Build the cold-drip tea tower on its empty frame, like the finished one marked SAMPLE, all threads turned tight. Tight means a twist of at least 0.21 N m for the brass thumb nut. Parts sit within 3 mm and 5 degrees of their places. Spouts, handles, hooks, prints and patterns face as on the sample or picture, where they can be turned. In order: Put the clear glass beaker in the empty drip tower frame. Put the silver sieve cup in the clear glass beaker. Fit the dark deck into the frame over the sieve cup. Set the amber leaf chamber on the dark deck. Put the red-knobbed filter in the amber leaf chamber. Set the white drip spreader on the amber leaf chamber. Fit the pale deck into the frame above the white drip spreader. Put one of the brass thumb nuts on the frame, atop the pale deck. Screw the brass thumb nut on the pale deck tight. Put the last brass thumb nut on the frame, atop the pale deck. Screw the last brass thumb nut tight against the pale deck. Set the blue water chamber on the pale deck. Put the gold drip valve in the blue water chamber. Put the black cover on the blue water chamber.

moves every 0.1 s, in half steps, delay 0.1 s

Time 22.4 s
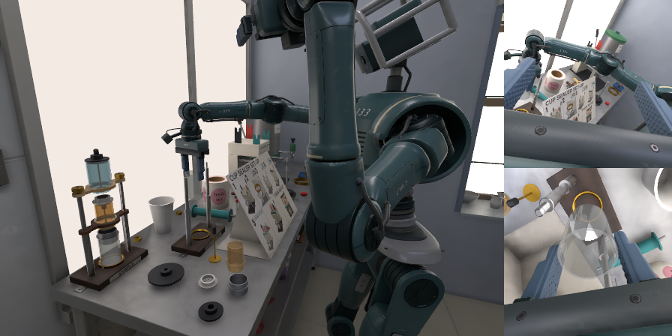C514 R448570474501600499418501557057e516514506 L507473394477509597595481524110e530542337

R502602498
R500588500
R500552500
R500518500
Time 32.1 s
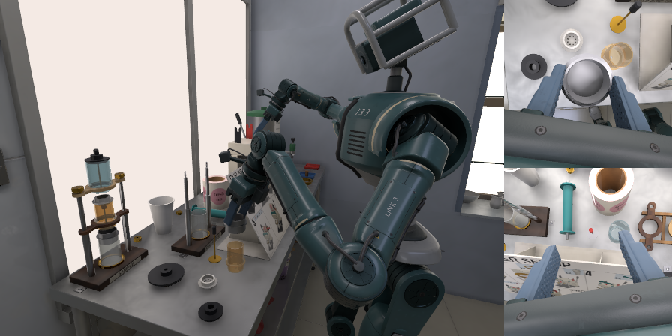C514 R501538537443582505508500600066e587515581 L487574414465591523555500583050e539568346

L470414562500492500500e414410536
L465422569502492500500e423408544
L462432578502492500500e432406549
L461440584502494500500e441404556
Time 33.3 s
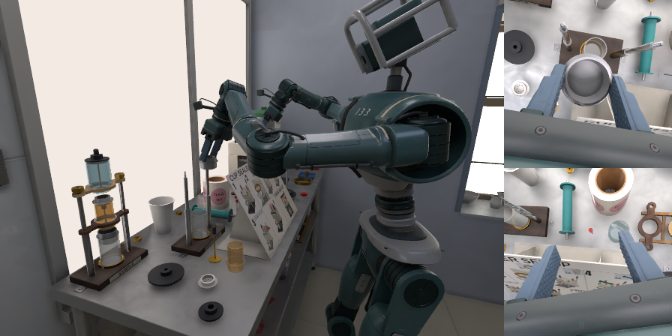C514 R501538537443582505508500600066e587515581 L461551468462591516538500592050e506528393

L471584558500494502500
L479598541500494502500
L489600522
L495592509
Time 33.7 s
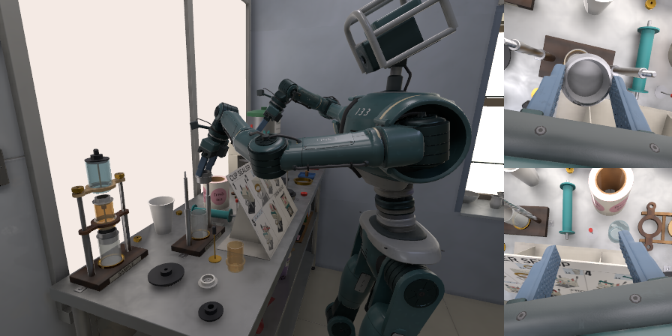C514 R501538537443582505508500600066e587515581 L456567477460591514534501594050e508532401

L498568502
L500542500
L502518500
L502508500
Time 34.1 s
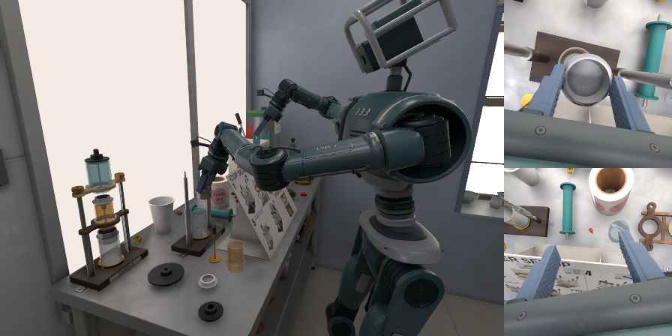C514 R501538537443582504508500600066e587515581 L456580477460591514534500594050e509540401

hold
L500500500
L498500498
L491504495
L483510492
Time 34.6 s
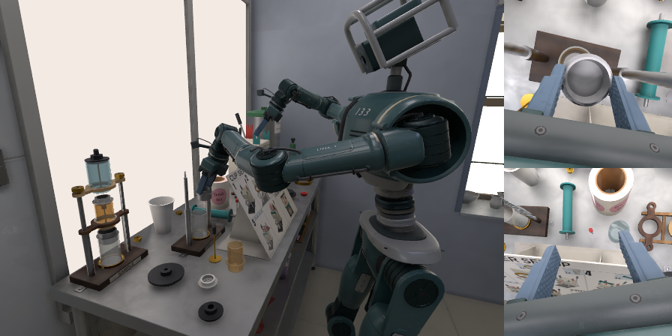C514 R501538537443582504508500600066e587515581 L456580477460591514535500594050e509540401

L477524491
L477536491498500500500
L485542496
L496540499
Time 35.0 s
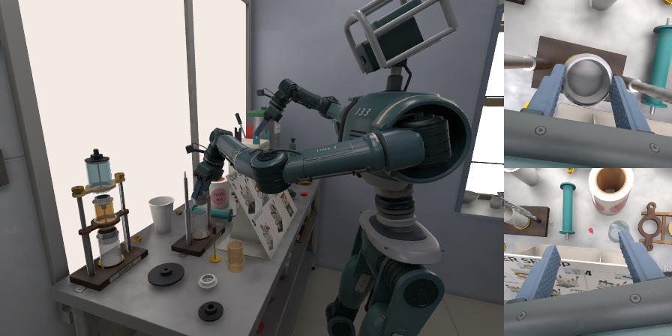C514 R501538537443582504508500600066e587515581 L451586475460591514534501594050e510542402

L500530500
L500520498
L500514500
L500514500
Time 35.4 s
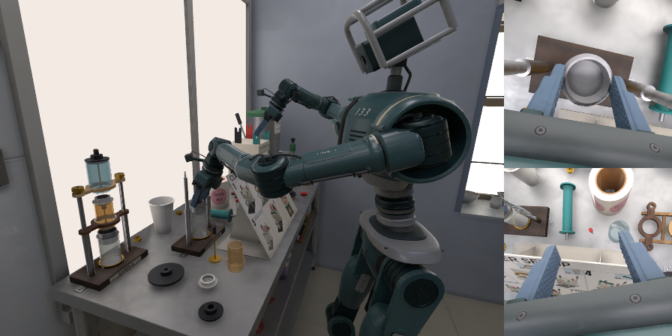C514 R501538537443582504508500600066e587515581 L451592475460591514535501594050e511544402

L500514500
L500518500
L500520502
L500520502
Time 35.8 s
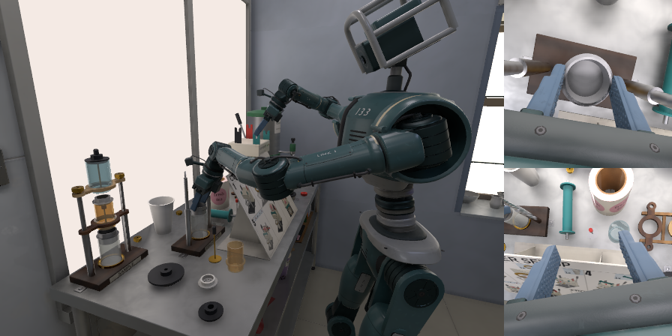C514 R501538537443582504508500600066e587515581 L451595475460591514534501594050e511546403

L500516500
L500510500
hold
L500506500
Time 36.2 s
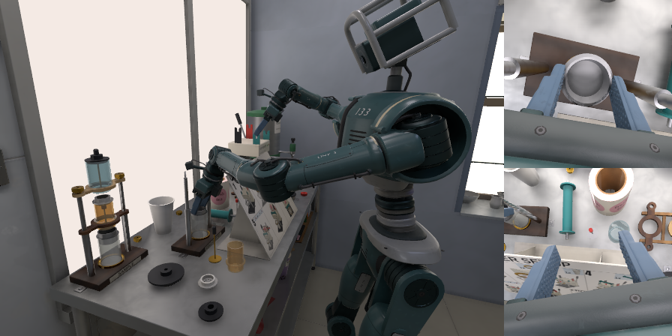C514 R501538537443582504508500600066e587515581 L451597475460591514535501594050e511547403

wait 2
R497508508 L500504500500500498509
R492520519500502498500 L500502500500500498510
R488538534497508494500 L500502500500500498508
R484552548495514491500 L500498500500500500500
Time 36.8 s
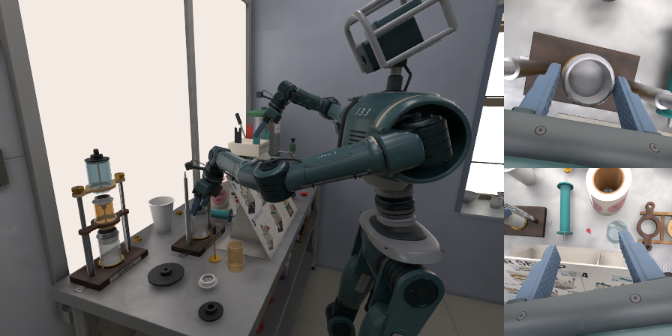C514 R500541539444583505509500600066e588515581 L451598475460591514534501594060e511547403

R482562559492520487500 L500488500
R482566561492524483500 L500472500
R484568561491528479500 L500452500
R484568559489528479500 L500434500
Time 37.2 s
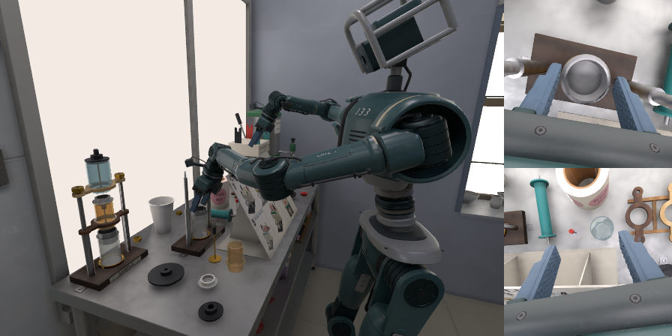C514 R497554552454589508524504597066e588517581 L451594475460591514534501594058e511546403

R484568559489528481500e477492495 L498412500
R484570559489528481519 L500398500
R483568557491528481500 L500392500
R485572554491528479500 L500392500e493452511
